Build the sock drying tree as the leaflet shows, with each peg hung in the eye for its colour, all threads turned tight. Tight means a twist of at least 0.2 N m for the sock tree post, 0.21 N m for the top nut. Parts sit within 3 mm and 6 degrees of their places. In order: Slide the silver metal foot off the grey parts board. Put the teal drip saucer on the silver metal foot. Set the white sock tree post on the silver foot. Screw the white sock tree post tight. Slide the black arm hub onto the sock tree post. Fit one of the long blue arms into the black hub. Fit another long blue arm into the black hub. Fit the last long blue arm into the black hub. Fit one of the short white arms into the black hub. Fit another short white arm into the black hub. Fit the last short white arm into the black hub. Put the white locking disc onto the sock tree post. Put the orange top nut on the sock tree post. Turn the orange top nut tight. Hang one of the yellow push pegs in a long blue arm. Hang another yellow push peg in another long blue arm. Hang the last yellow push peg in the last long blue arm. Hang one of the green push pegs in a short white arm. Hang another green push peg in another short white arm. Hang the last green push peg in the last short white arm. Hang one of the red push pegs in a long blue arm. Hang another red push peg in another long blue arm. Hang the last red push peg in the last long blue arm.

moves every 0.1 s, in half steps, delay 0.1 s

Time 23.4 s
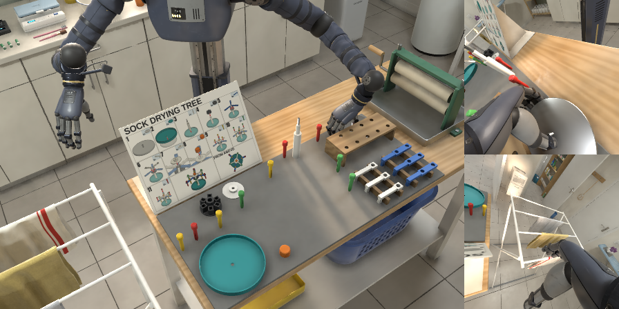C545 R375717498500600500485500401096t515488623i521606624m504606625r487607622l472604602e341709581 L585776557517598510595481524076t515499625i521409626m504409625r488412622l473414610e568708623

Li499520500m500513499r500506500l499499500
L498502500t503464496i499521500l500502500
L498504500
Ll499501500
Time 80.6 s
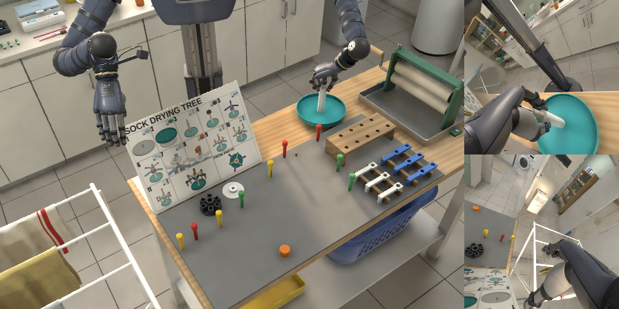C545 R410701482500600500512500401096t515488623i521606624m504606625r487607622l472604602e356692553 L568752586500600501593500463019t517471624i524438625m507436625r490458556l478458551e581675644

L500498496500494500500t500503500i500498500m500498499
L500500496500474500500t500504500i500497500m500497499
L498500498498442500500t499504500i500495500m500495500r500501502l500501501
L498502502498414500500t499503500i499495499r499501505l501503503
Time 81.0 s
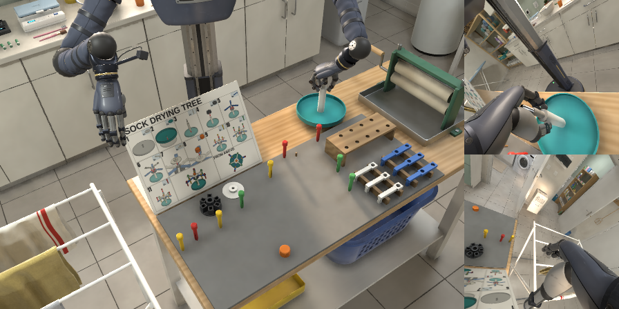C545 R410701481500600500511500401096t515488623i521606624m504606625r487607622l472604602e356692554 L568752585500600501597500476026t517474624i524433625m507433625r491459556l478458551e577677648

L497500506500402500500t498502500i499496500l501502505
L500500504500396500500i500498500l500501503
L500500502500396498500r500499504l500500502
L500502500500396498500i500501500l500500502
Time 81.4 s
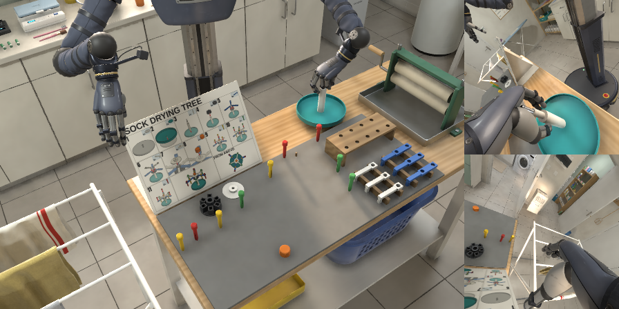C545 R410701482500600500511500401096t515488623i521606624m504606625r487607622l472604602e356692553 L568752586499600501588500548033t516477624i524429625m507430625r490460561l478460555e561683665

L498500498498396498500r500499503e381540556
L498500500498396500500r500500502l500500502e368548541
L498500500500396500500l500500502
L498502500500396498500r500501501
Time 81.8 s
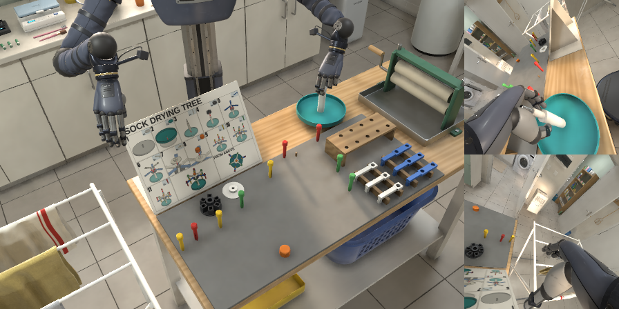C545 R410701482500600500512500401096t515488623i521606624m504606625r487607622l472604602e356692553 L568752586499600500529500596032t515477624i524430625m507430625r490459565l478461558e535691674

L498500498500396498500r500501501
L498500496500400498500l501500501
L498500496500408498500e372554447
L498500498500432498500e417532459
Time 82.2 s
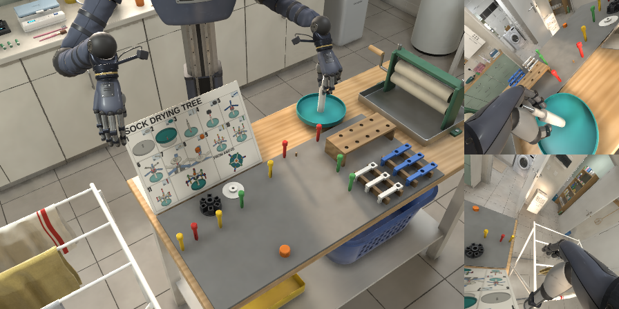C545 R410701482500600500512500401096t515488623i521606624m504606625r487607622l472604602e356692553 L568752586499600500456500590032t515477624i524430625m507430625r490460566l479461559e507701668

L498500498500468498500
L500502498
hold
hold
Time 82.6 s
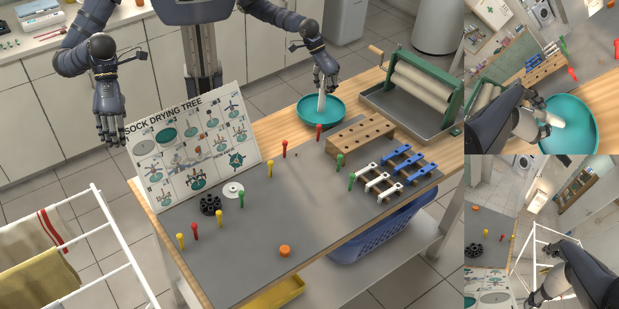C545 R410701482500600500512500401096t515488623i521606624m504606625r487607622l472604602e356692553 L568752585500600500437500578032t515477624i524430625m507430625r490460566l479461559e502703666

hold
Lt500497500i500503500m499505500
Lt500489500i500511500m499511500
Lt500496500i500501500m500502499
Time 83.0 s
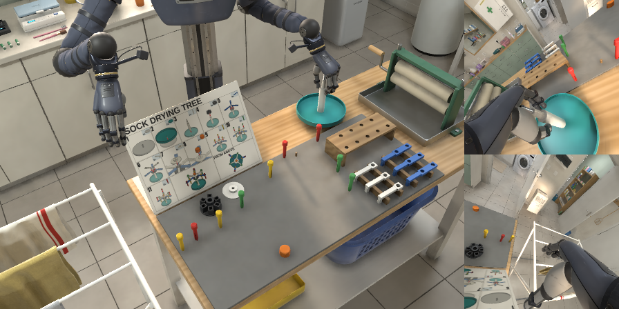C545 R410701481500600500512500401096t515488623i521606624m504606625r487607622l472604602e356692553 L568752585500600500437500578029t515475624i524432625m506432626r490460566l479461559e502703666

Lt500499500i500502500m500503500
Lt500497499i500502499m500503499
Lt500490498i499507499m500508499r500499498l500500498
Lt501484496i499509498m500509497r500500497
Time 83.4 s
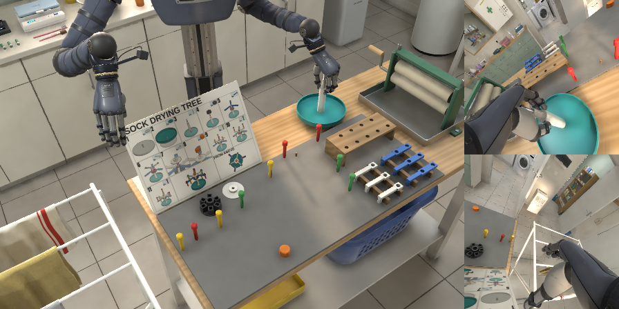C545 R410701482500600500512500401096t515488623i521606624m504606625r487607622l472604602e356692553 L568752585500600500437500578022t516472624i524436625m506436626r490460566l479461559e502703666

Ll501500497
L500500500500506500500t501483495m499509496r500500497e517490513
L500500500502534500500i499507498r500500497l501500498e576460551
L500500500502566500500t501483495i499508498r500500497l500500498
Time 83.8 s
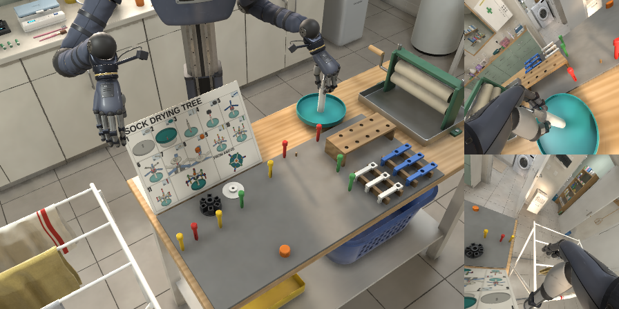C545 R410701481500600500512500401096t515488623i521606624m504606625r487607622l472604602e356692553 L568752585500600500441500581019t515471624i524438625m506437625r490460562l479461556e509700670

L502500500500588502500t501482494m500510496r500500497l500500498
L502500500500600502500l500500498e682392536
L502500500500604502500r500499497l500499498e665408498
L502500500500604500500i498509497l500499498e609466469
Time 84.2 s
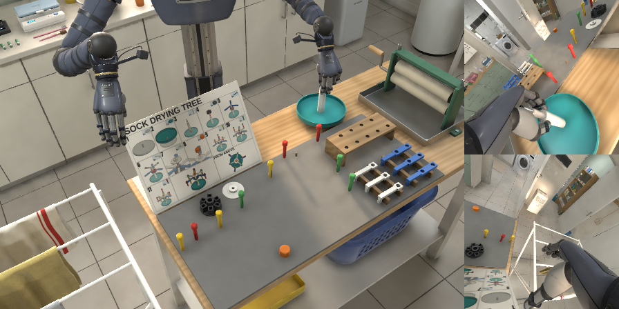C545 R410700482500600500512500401096t515488623i521606624m504606625r487607622l472604602e356692554 L568752586500600501504499600018t516470624i524438625m506437625r490460559l479460554e545679678

L502500500500606500500e555532448
L500500498500608502500r499499499l500499498e546548436
L502500498500608502500
L502500498500606502500
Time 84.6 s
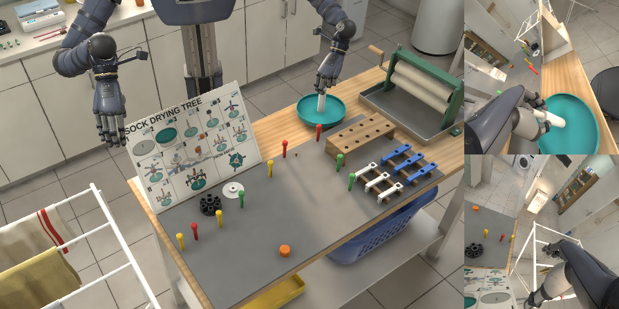C545 R410701482500600500512500401096t515488623i521606624m504606625r487607622l472604602e356692553 L568752585500600501573499568018t517471624i524438625m506438625r490459557l479459552e558684666

L502500498500606502500t499481494r500499499
L502500496500606500500
L502500496500602500500
L502500496500592500500e561470425
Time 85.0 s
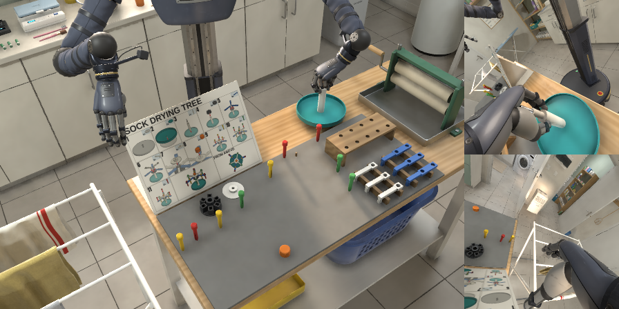C545 R410701482500600500512500401096t515488623i521606624m504606625r487607622l472604602e356692554 L568753585500600500600500498018t517471624i524438625m506438625r490458556l478459551e576678650

L502498496502560500500
L502498496500524500500
Lt498482494r500499499
hold
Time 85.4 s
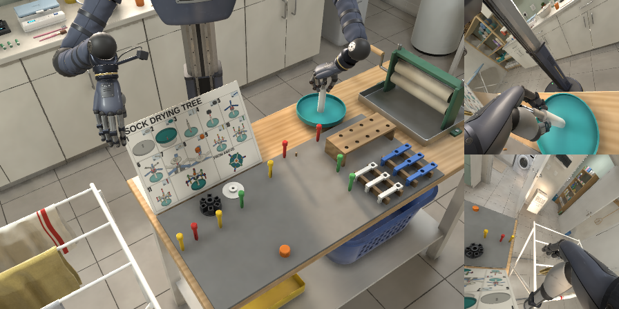C545 R410701481500600500512500401096t515488623i521606624m504606625r487607622l472604602e356692554 L568752585500600501593500463018t517470624i524437625m506437625r490458556l478459551e580675644

L500500496500500500500t498485496i499508498m500508497
L500498496t500494499i500503499m500504499
L500498496500498500500t501500500i500499500m500499500r500501500
L500498496500496500500t500502500i500498500m500498500
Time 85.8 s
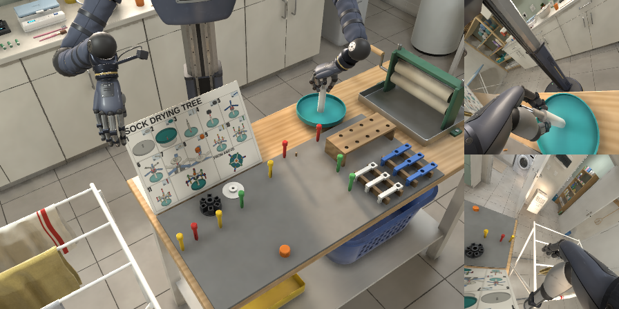C545 R410701482500600500512500401096t515488623i521606624m504606625r487607622l472604602e356692554 L568752585500600501593501463020t517471624i524437626m506437626r490457556l478459551e580675643

L500498498500492500500t500503500i499497500m500497500
L500500500498464500500t500504500i499497500m500497500
L498502500498432498500t499504500i499495500m500495500r500502502l500501501e465514555
L498502502500410500500m500496499r500501506l500502505
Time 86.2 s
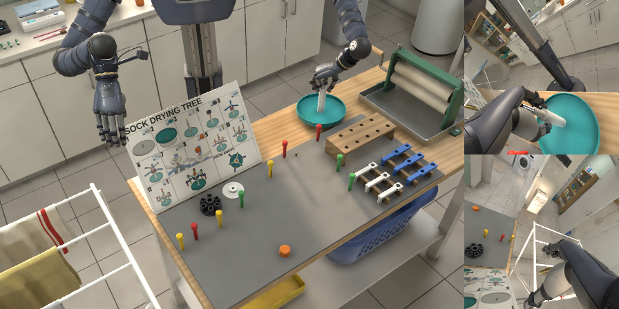C545 R410701481500600500511500401096t515488623i521606624m504606625r487607622l472604602e356692553 L568752585500600500598500481027t517474624i524433626m506433626r490458556l478459551e577677649

L498500504500400500500r500501505l500501504
L500500504500396500500t499501500l500501503
L500500502500396498500r500500502l501501505
L500500500500396498500r500500502e388536565
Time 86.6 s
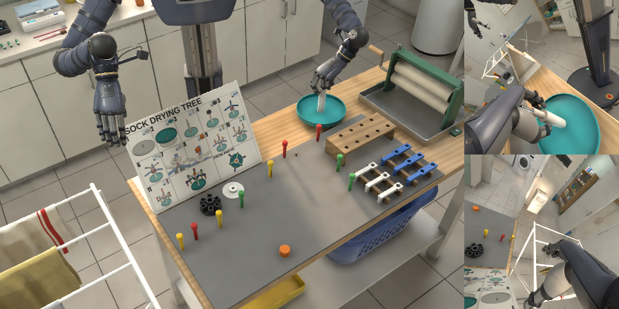C545 R410701482500600500512500401096t515488623i521606624m504606625r487607622l472604602e356692553 L568752585499600500585500552032t516476624i523429626m506430625r490460561l478461555e560682666

L498500500498396500500i500501500r500500502e373546551
L498500500498396500500r500500502
L498500500500396498500r500500502e371538525
L498500500500396498500r500500502
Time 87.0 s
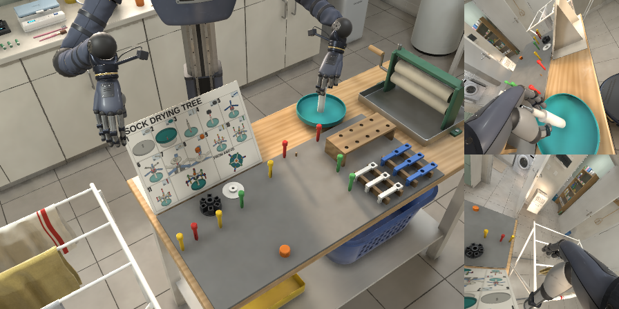C545 R410701482500600500512500401096t515488623i521606624m504606625r487607622l472604602e356692553 L568752586499600500524500597032t516477624i523430626m506430625r490460564l479461559e534691675

L498500498500396498500r500500502
L498500496500402498500
L496500496500412498500e388546450
L496500498502444500500e442520471
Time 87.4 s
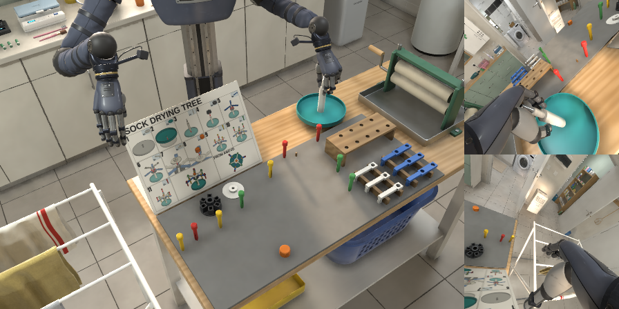C545 R410701482500600500512500401096t515488623i521606624m504606625r487607622l472604602e356692553 L568752586500600499452500587032t516477624i523430626m506430625r490460566l479461559e505702668

L500500498502478500500
hold
hold
hold
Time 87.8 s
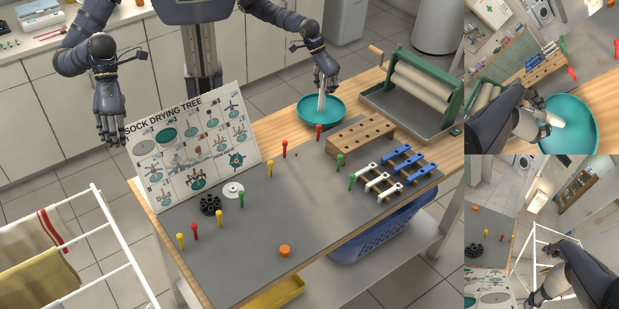C545 R410701482500600500512500401096t515488623i521606624m504606625r487607622l472604602e356692554 L568752586499600500437500578032t516477624i523430626m506430625r490460566l479461559e503703666

hold
Lt499494500i500506500m500506500
Lt499489500m500511500
Li500506499
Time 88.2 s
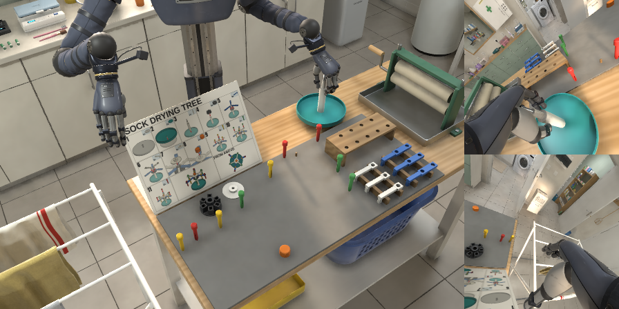C545 R410701481500600500512500401096t515488623i521606624m504606625r487607622l472604602e356692554 L568752585500600500437500578027t515474624i523433626m506432625r490460566l479461559e503703666

Lt500501500i500506500m500502500
Lt501494498i500504499m500502498r500500499
Lt501487496i499506498m500505497r500500497l500499498
Lt501484495m500506497l501500497
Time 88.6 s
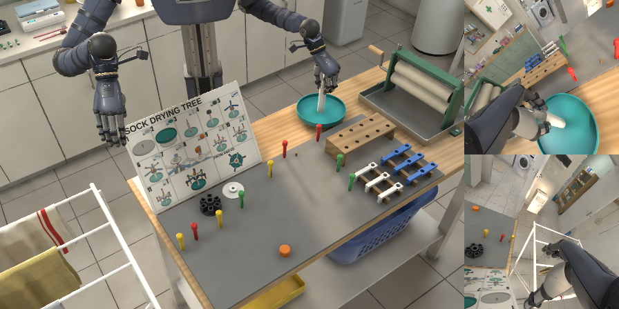C545 R410701482500600500512500401096t515488623i521606624m504606625r487607622l472604602e356692554 L568752585500600500437499578020t515472624i524437625m506436625r490460565l479461559e503703666

Lt501487496m500505498r500500497l501500497
L500500500498512498500t501486496i499506498m500506498r500500497l501499497e530482525
L500500500498544498500r500500497l500500497
L500500500500574500500r500500497l500500498
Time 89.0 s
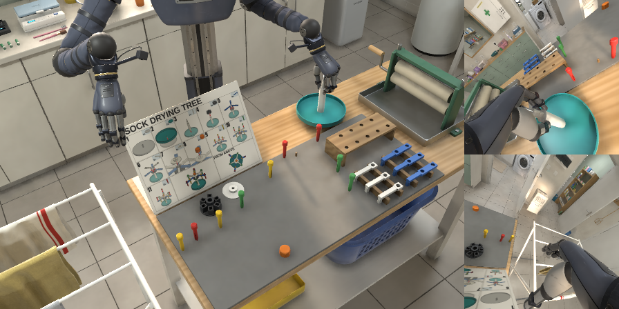C545 R410701481500600500512500401096t515488623i521606624m504606625r487607622l472604602e356692553 L568752585501600500449501586019t515471624i523437625m506436625r490460561l479460555e511698672

L502500500500594500500r500500497l500500498
L502500500500602500500l500499498e689388524
L502500500502604500500t501485496i499507498m499507497r500499498e656418485
L502500498502604500500t500483495i499509498m499508497l500499498e592486460
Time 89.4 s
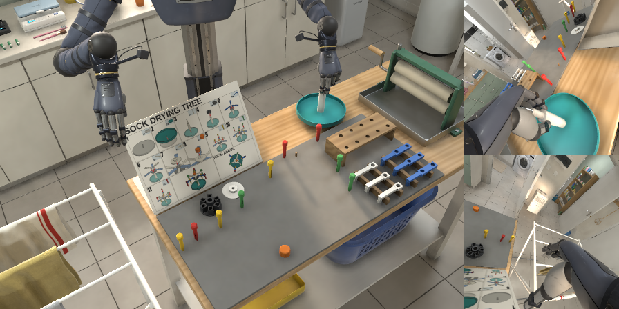C545 R410701482500600500512500401096t515488623i521606624m504606625r487607622l472604602e356692553 L568753586501600500519499598019t516470624i523437625m506436625r491460558l479460553e548677678

L502500498500606502500t500482494m499509496r499499498e543544443
L500500498500606502500m500508497r499499499l500499499e550542436
L500500498500606502500r499499499
L502500496500608500500r500498499l500499500
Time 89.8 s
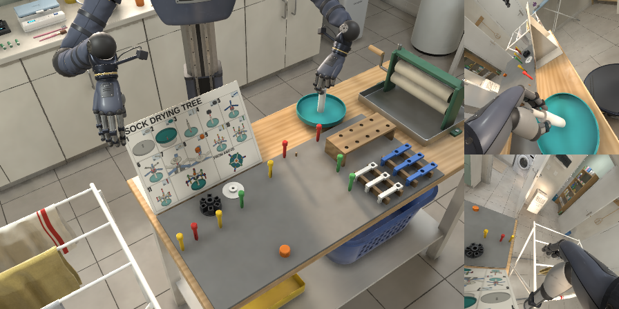C545 R410701482500600500512500401096t515488623i521606624m504606625r487607622l472604602e356692553 L568753586501600500583499556019t516471624i524438625m506437625r490458557l478459551e561682665

L500500496502608500500
L500500496502604500500
L500500496502598500500
L500500496500584500500
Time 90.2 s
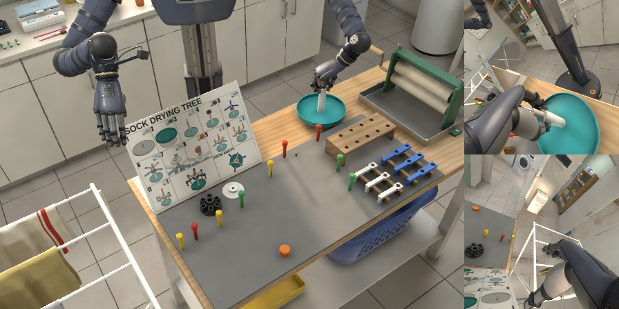C545 R410701482500600500512500401096t515488623i521606624m504606625r487607622l472604602e356692553 L568753585501600500599499483019t517470624i524437626m506437625r490457556l478458551e577677648

L500500496500548500500t498482494
L500498498500516500500
hold
hold
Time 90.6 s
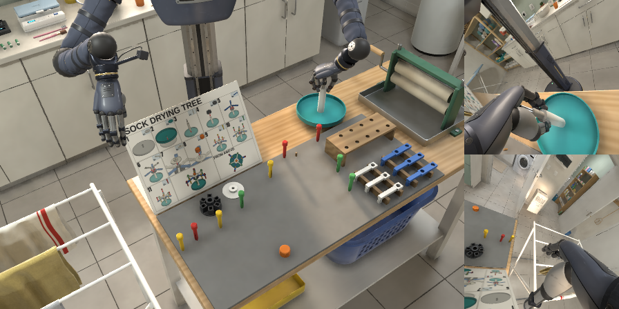C545 R410701482500600500512500401096t515488623i521606624m504606625r487607622l472604602e356692553 L568753585500600500593500462019t516470624i524437626m506437625r490457556l478458551e581675644

Lt498489497i499506498m500505498
L500498496500498500500t500497499i500502499m500502499
L500498496500496500500t500501500i500499500m500499500
L500498498500488500500t500502500i500498500m500498500
L498498498500458500500t500503500i499497500m500497500
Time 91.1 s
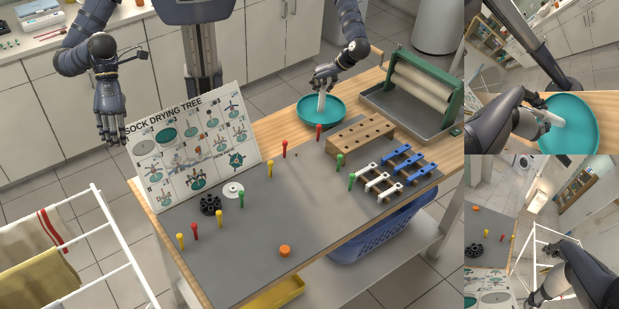C545 R410701482500600500512500401096t515488623i521606624m504606625r487607622l472604602e356692553 L568752585500600500594500465022t516471624i524435626m506435625r490457556l478458551e580675644

L498500500500426498500t500504500i499495500m500496500
L500502504500406498500t499504500i499495500m500496500r500500503l500500503
L500502504500400500500r500501504l500501504
L500500502498396500500i500499500r500502507l501502506
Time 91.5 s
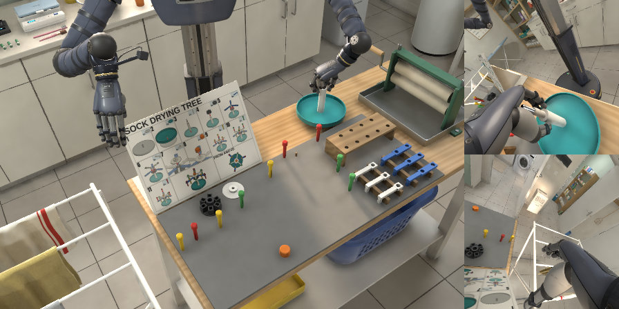C545 R410701481500600500511500401096t515488623i521606624m504606625r487607622l472604602e356692553 L568752585500600501598499520031t516475624i523430626m506431625r490457558l478458553e568681658

L500500500498396500500r500501504l500501503
L498500500500396500500r500500503e390534563
L498500500500396500500r500500502l500500502e373544547
L498502502500396498500
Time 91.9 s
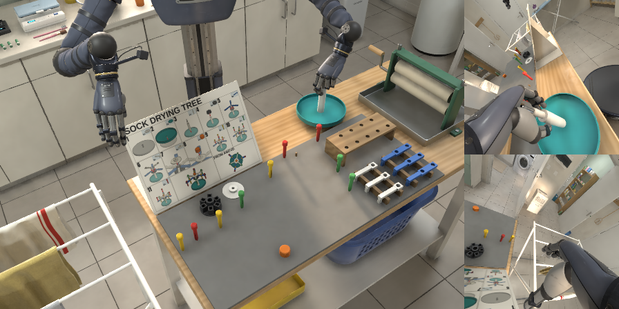C545 R410701482500600500512500401096t515488623i521606624m504606625r487607622l472604602e356692553 L568753585499600501556500583032t515476624i523429626m506430625r490458563l478460557e545688672

L498502500500396498500r500500502e368542519
L498500500500396498500r500501501e367544503
L498500498500398498500r500501501l501501501
L498500498500404498500r500501501e369552459
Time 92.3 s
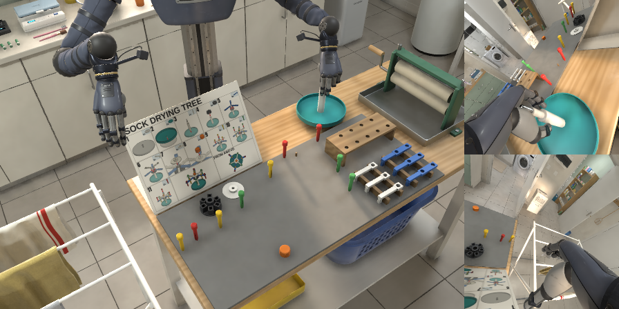C545 R410701482500600500512500401096t515488623i521606624m504606625r487607622l472604602e356692553 L568753586499600500482499598032t515476624i523429626m506430625r490459565l478460559e517697673

L498500496500416498500e401538459
L498500496500450498500
L500500498500482500500e483506490
hold
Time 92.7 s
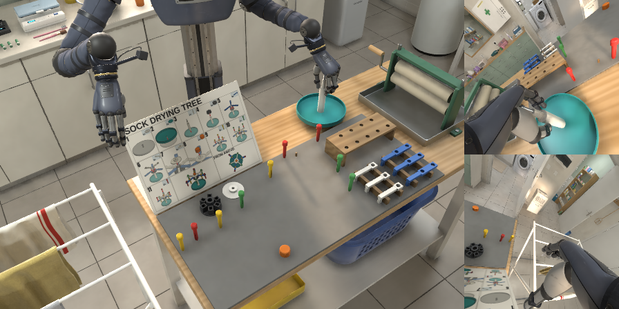C545 R410701481500600500512500401096t515488623i521606624m504606625r487607622l472604602e356692553 L568753585500600500437500578032t515476624i523429626m506430625r490460566l479461559e504702667

hold
hold
hold
Lt500492500i500506499m500508500
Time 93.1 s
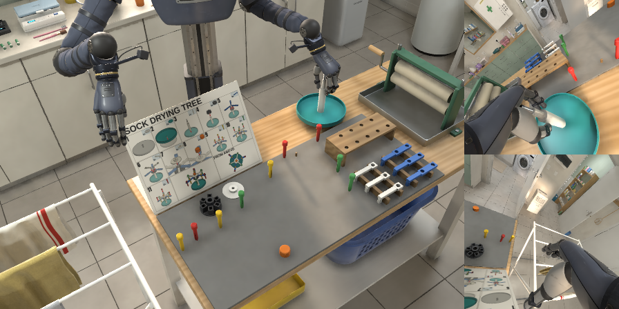C545 R410701482500600500512500401096t515488623i521606624m504606625r487607622l472604602e356692553 L568753585500600500437500578032t515476624i523429626m506430625r490460566l479461559e504702667

Lt500489500m500511500
Li500506500m500505500
Lt500502500i500504500m500500499
Li500504500
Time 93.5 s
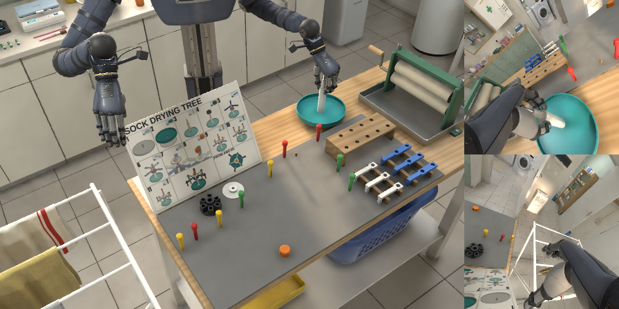C545 R410701482500600500512500401096t515488623i521606624m504606625r487607622l472604602e356692553 L568752585500600500437500578021t515471625i523435625m506435626r490460566l479461559e504702667

Lt500492498i500503499m500505498
Lt501477493i499509497m500511496r500500498l500500498
Lt502470490i498512496m499514495r500500497
L500500500500520498500l501500497
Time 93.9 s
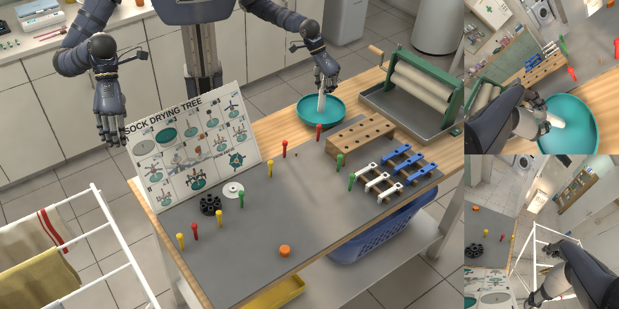C545 R410701482500600500512500401096t515488623i521606624m504606625r487607622l472604602e356692553 L568753585500600500437500578019t515471624i524437625m506437625r490460565l479461558e504702667

L500500500500558498500r500500497
L502500500500588500500t503472489m500513494r500500497l501499497
L502500500500600502500i498513495m500514494e687392548
L502500500500604502500t503469487i498514494m500515493r500500497l500500498e676400509
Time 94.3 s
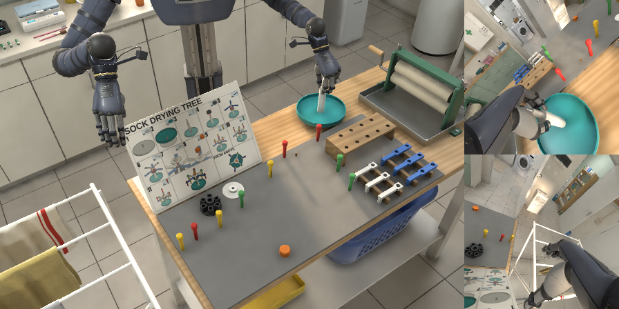C545 R410701482500600500512500401096t515488623i521606624m504606625r487607622l472604602e356692554 L568753586501600500479500598018t516470624i523437625m505437625r490460561l479460555e533686679

L502502498502604500500t502466485i498516493m500517492l500500498e630446477
L500500498502606500500t501466484i498517493r500499497l500500498e570514454
L500500498500606500500t501465484l500499498e551538440
L500500498500606502500i497517494
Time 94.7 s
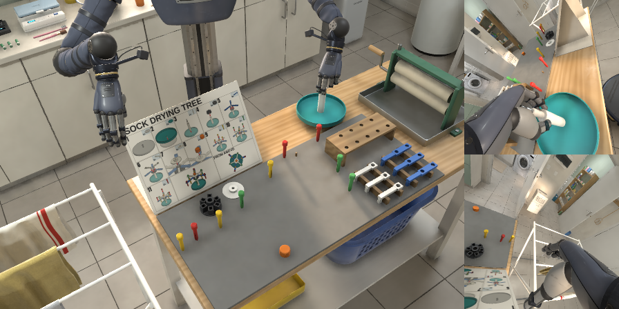C545 R410701482500600500512500401096t515488623i521606624m504606625r487607622l472604602e356692553 L568753586501600501553499585017t517469624i524438624m506437625r491459558l479460553e553683671

L500500498500608502500i497516494r499499499l500499499
L500500498500608502500
L498500496502606500500t501467485r499499499l500499499
L498500496502602500500t500468486i497515495m499516493r500499499
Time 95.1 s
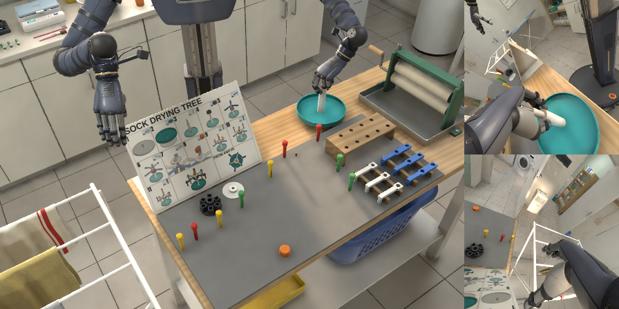C545 R410701482500600500512500401096t515488623i521606624m504606625r487607622l472604602e356692554 L568753585501600499598500521017t517469624i525437625m506437625r490458557l479459552e572678655

L500500498502594500500
L500500498502570500500i497514495r500499499
L500500498500534500500t500469487
Lt500470487m499515493
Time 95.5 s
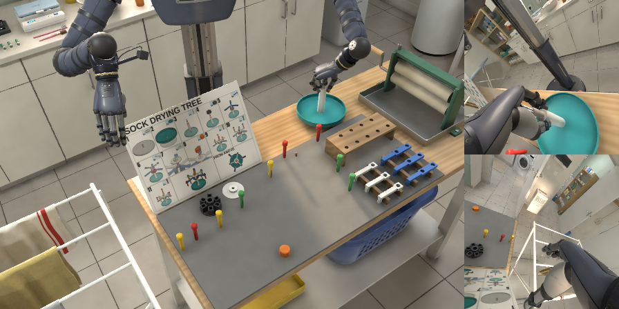C545 R410701481500600500511500401096t515488623i521606624m504606625r487607622l472604602e356692554 L568753585501600501593500463017t517469624i525437625m506437625r490458556l478458551e581675643

L500500498500500500500t499471488
hold
hold
L498498498t499485495i498507498m500508497
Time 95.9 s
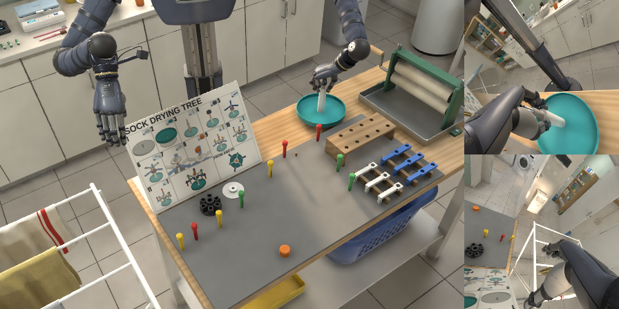C545 R410701482500600500512500401096t515488623i521606624m504606625r487607622l472604602e356692554 L568753585500600500593500462017t517469624i525437625m506437625r490457556l478458551e581675643

L498498498500498500500t501500500i500501500m500501500
L498498498500496500500t500501500i500499500m500498500
L500498498500488500500t500502500i500497500m500497500
L500500500500456500500t499503500i500497500m500496500
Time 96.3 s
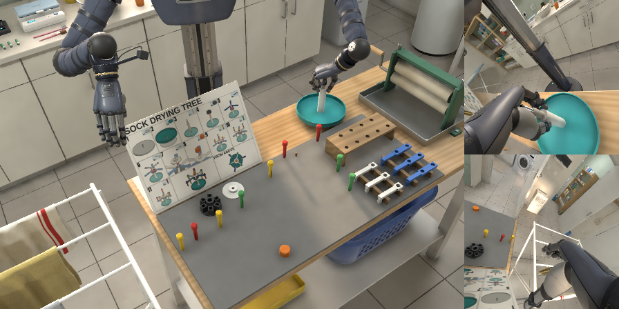C545 R410701482500600500512500401096t515488623i521606624m504606625r487607622l472604602e356692554 L568753585500600501593500464022t517472625i525435625m506435625r490457556l478458551e580675644

L498500500500424500500t499507500i500494500m500494500r500501502l500501501
L498502504500404500500t499505500i499494500m500496500r500503503l501503503
L498500504498396498500t499503500i499497500r500502506l500502505
L500500504500392498500i499500500r500501504
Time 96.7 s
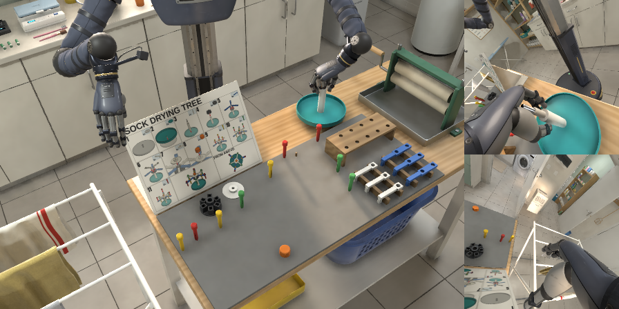C545 R410701481500600500511500401096t515488623i521606624m504606625r487607622l472604602e356692554 L568753585500600501598500521033t516477625i524429625m506430625r490459558l479460553e568680659

L500500502500392500500t499500500m501500500r500500503l500500502
L500500500498392500500r500500502l501500502e378544562
L498500500498394498500r500500502e365550549
L496500500500394498500r500500502
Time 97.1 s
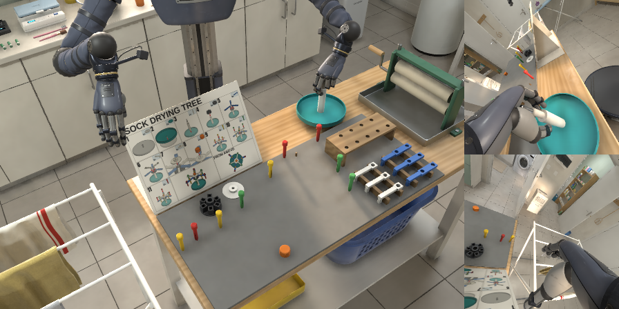C545 R410701482500600500512500401096t515488623i521606624m504606625r487607622l472604602e356692553 L568753585499600500552500585033t515477625i524429625m506430625r490460562l479461556e544688672

L498500500500392498500r500500502l500500502
L498502500500392498500r500500502
L498500498500394498500r500500502l500500502
L498500496500400498500e368552451
